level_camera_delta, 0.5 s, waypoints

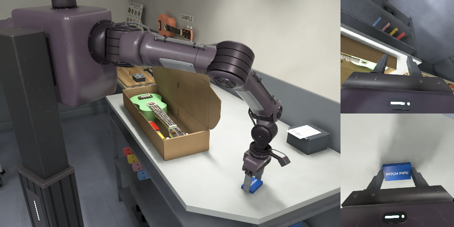R 269 667 875, -8 99 7, -68 0 -74, 69. L -418 509 1427, 29 88 37, -79 0 61, 50. Base. Camera 683, -1 41 91, 100 2 0

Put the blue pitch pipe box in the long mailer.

R501472499500500500497 L500500500500500500500 B500500500
